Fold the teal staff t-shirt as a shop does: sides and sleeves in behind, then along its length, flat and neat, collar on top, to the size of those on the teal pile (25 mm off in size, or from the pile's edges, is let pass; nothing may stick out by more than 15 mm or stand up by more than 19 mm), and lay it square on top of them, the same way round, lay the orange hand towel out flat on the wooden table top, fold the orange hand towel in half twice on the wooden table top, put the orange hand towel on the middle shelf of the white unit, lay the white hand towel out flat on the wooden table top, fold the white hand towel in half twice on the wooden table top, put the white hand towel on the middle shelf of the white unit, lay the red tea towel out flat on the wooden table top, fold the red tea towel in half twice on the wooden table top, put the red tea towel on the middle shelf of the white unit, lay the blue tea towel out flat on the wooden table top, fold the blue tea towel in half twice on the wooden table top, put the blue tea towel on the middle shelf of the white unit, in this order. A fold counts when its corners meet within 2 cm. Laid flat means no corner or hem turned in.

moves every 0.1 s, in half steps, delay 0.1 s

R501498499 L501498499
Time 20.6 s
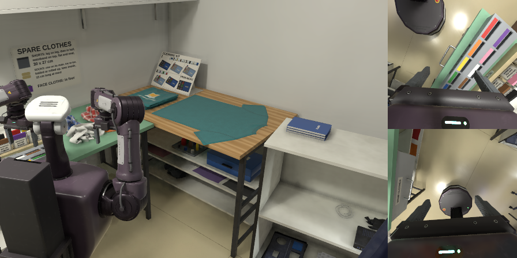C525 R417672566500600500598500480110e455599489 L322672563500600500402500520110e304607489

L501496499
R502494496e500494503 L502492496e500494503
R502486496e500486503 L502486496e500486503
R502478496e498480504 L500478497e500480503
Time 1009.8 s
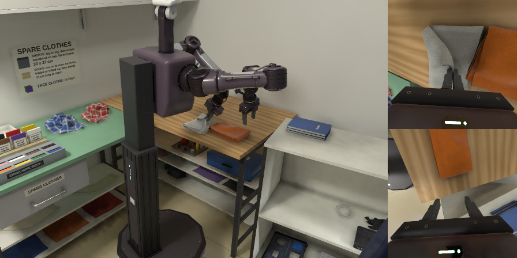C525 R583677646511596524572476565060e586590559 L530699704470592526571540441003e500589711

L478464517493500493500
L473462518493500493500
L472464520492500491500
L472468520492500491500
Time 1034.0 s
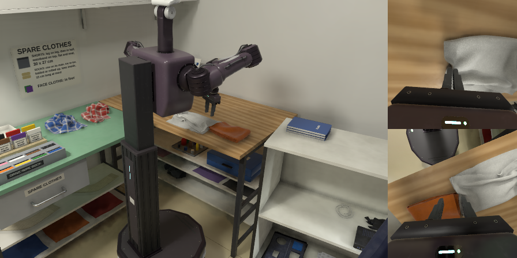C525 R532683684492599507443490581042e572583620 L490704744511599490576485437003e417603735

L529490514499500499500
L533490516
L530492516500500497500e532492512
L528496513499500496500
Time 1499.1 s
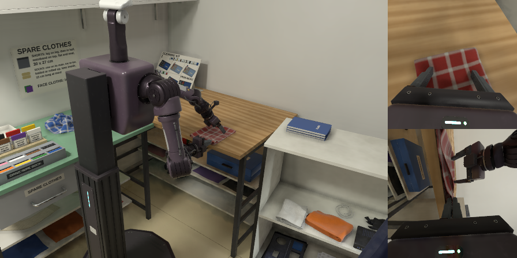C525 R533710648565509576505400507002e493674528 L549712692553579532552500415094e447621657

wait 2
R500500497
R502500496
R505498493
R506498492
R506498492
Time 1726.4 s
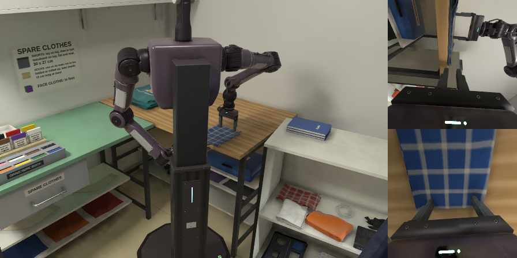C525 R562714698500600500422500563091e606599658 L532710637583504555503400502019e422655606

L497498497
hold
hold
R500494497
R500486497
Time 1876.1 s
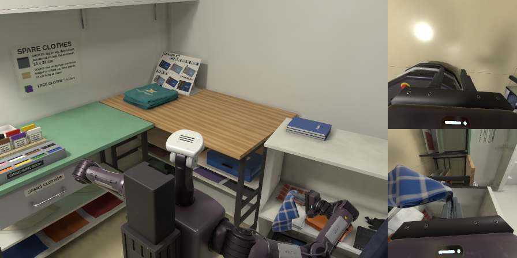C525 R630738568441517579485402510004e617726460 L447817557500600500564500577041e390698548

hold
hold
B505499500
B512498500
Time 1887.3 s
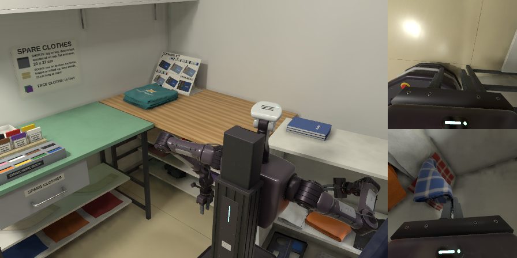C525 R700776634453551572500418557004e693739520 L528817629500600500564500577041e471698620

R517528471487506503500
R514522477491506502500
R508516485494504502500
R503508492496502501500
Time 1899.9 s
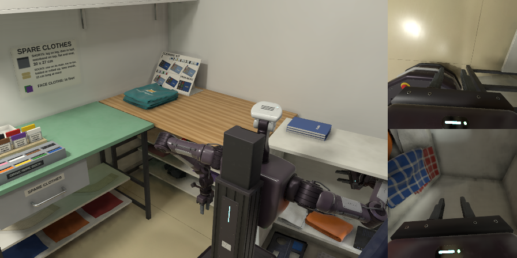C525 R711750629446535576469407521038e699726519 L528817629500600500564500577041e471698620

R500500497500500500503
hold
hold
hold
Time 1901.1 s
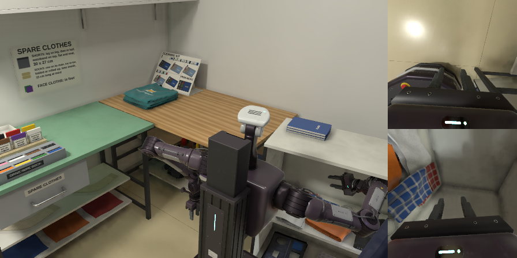C525 R691750611446535577469407521041e678726501 L508817612500600500564500577041e451698603

B438512499
B435512500
B434513500
B434513499
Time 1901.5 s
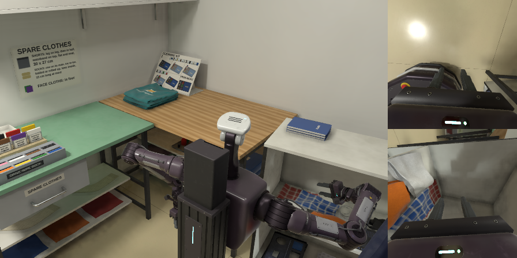C525 R666750590446535577469407521041e656726483 L483817591500600500564500577041e429698585

B436512499
B439511499
B444511499
R500500500 B449510499
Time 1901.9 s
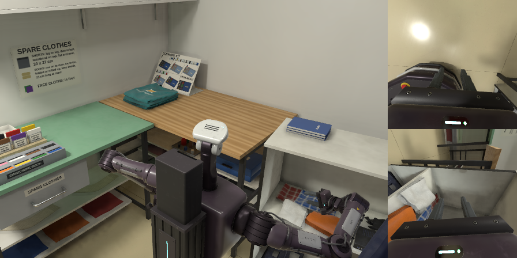C525 R645750573447535577469407521041e635726465 L462817574500600500564500576041e408698568

B456508500
B464507500
B472505500
B481504500
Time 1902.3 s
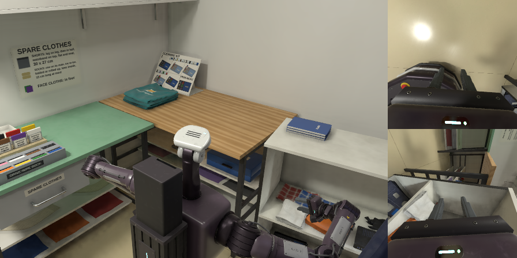C525 R634750564447535577469407521041e621726454 L452817565500600500564500576041e395698557

B490502500
hold
hold
hold
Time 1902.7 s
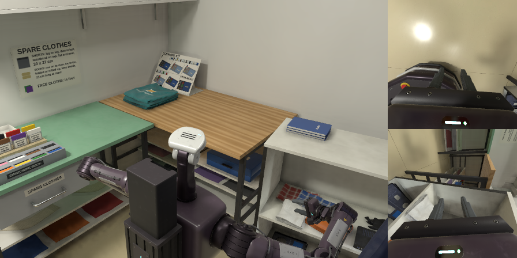C525 R633750563447535577469407521041e619726453 L450817564500600500564500576041e393698556

hold
hold
hold
hold
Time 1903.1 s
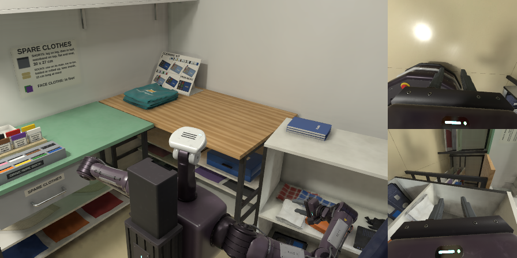C525 R633750562447535577469407521041e620726453 L450817564500600500564500576041e393698556

hold
hold
hold
hold
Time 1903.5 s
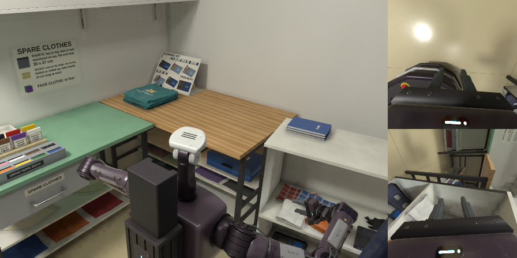C525 R633750562447535577469407521041e620726453 L450817564500600500564500576041e393698556

hold
hold
hold
hold
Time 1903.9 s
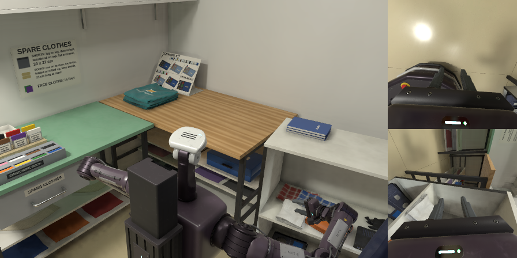C525 R633750562447535577469407521041e620726453 L450817564500600500564500576041e393698556

done
